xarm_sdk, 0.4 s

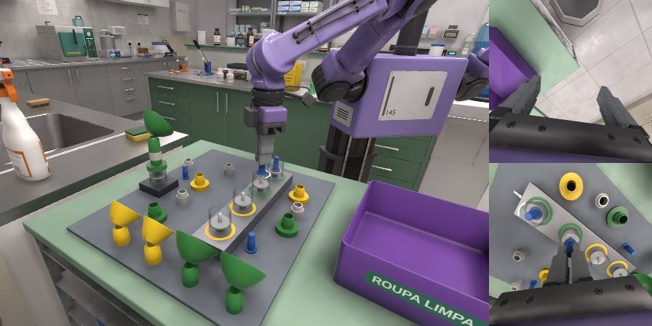R 297 -509 126, 0 0 -100, 99 12 0, 11. L 423 18 282, 0 0 -100, 0 100 0, 94. Base. Camera 810 -666 371, -88 19 -44, 20 98 4
right.set_servo_cartesian([297.2, -509.3, 126.0, 180.0, 0.1, 96.8])
right.set_gripper_position(99)
left.set_servo_cartesian([423.4, 18.2, 282.2, -180.0, 0.0, -180.0])
left.set_gripper_position(850)
base.move(0.0, 0.0, 0.0)

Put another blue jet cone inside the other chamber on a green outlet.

right.set_servo_cartesian([297.1, -509.6, 113.1, 178.8, -0.5, 96.8])
right.set_gripper_position(0)
left.set_servo_cartesian([423.3, 18.0, 282.2, -180.0, 0.0, -180.0])
base.move(0.1, 0.0, 0.0)
